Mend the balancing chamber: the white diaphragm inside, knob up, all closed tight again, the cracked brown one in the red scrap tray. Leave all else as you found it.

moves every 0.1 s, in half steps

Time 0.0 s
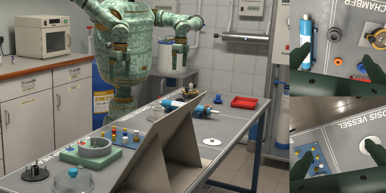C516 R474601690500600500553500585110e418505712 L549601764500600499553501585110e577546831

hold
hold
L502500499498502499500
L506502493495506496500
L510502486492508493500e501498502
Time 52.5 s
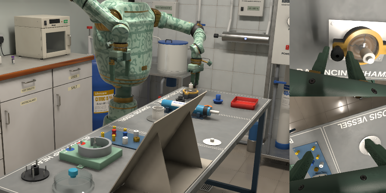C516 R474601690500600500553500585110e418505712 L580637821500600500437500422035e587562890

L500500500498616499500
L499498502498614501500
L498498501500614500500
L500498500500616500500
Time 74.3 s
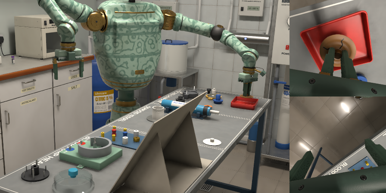C516 R416601683500600500585500553110e376505728 L646639771500600500418500443014e610559828

hold
hold
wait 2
L498498499
hold
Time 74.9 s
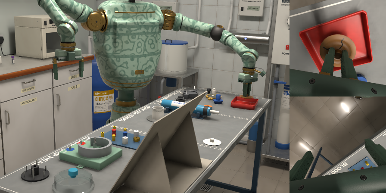C516 R416601683500600500585500553110e376505728 L645640770500600500418500443014e610559828

hold
hold
L500522500
L500546500
L498556499
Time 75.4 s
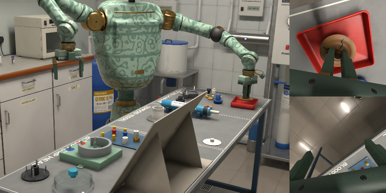C516 R416601683500600500585500553110e376505728 L645644770500600500418500443014e609562827

L500546500
L499526502
L499508502
hold
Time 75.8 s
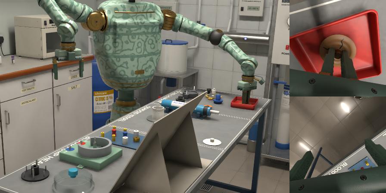C516 R416601683500600500585500553110e376505728 L645651770500600500418500443014e608565824

hold
L500502500
L500504500
L500508500
L500508500
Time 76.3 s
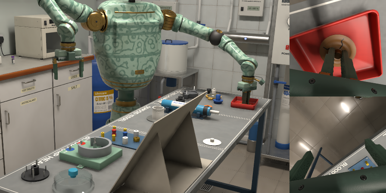C516 R416601683500600500585500553110e376505728 L645652770500600500418500443014e608566824

L500498500
hold
hold
L498500501
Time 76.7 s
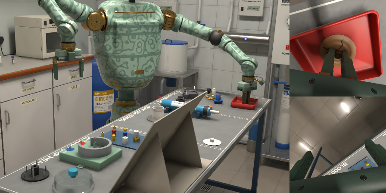C516 R416601683500600500585500553110e376505728 L646652770500600500418500443014e608566824

hold
hold
L502500501500500500518
hold
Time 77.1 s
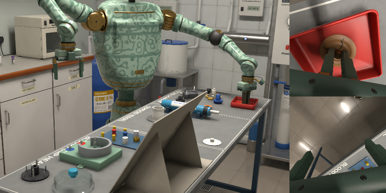C516 R416601683500600500585500553110e376505728 L645652770500600500418500443015e608566824

hold
hold
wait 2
L498472499
L498442499
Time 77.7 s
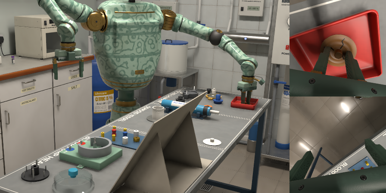C516 R416601683500600500585500553110e376505728 L645650770500600500418500443032e608565825

L499418502
L499410502
L502412501
L500422500
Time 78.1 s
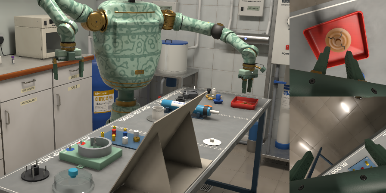C516 R416601683500600500585500553110e376505728 L645632770500600500418500443032e611556831

L500444500
L499464502
L499484502
hold
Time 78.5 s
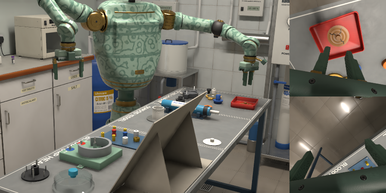C516 R416601683500600500585500553110e376505728 L645624770500600500418500443032e611552832

hold
hold
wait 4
B501499499
B503497498
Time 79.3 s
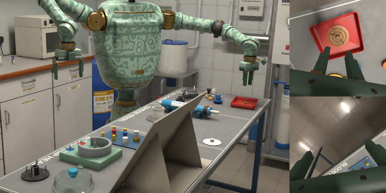C516 R416600683500600500585500553110e376505728 L645624770500600500418500443032e611552832

L500500500 B506493495
B509489493
B513485490
B516481488
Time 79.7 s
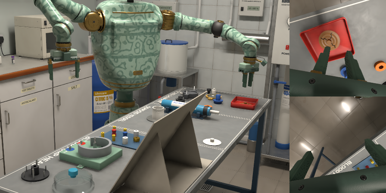C516 R410600678500600500586500551110e372505725 L642624760500600500417500445032e610552824

B518477485
B521474483
B523472481
B525469480
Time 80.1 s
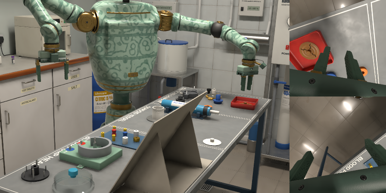C516 R399601668500600500589500546110e364505717 L635624738500600500414500449032e606552805

B527467479
B529465477
B530463476
B531461475
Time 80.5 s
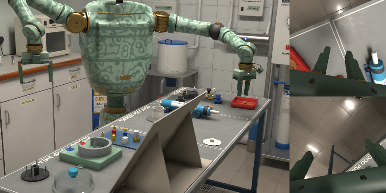C516 R383600656500600500592500540110e351505707 L623624709500600500411500455032e599552779

B531461475
B532461474
B532461475
B531462475
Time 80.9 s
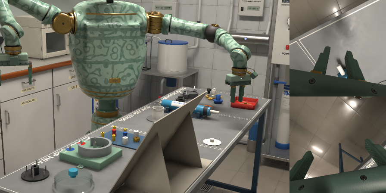C516 R364601643500600500594500533110e337505697 L608624679500600500408500462032e589552750

B530463476
B529464476
B528465478
B526468479
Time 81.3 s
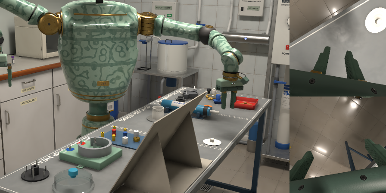C516 R347601633500600500596500527110e322505688 L592624652500600500405500468032e578552724

B524471481
B522473482
B519476485
B516480487
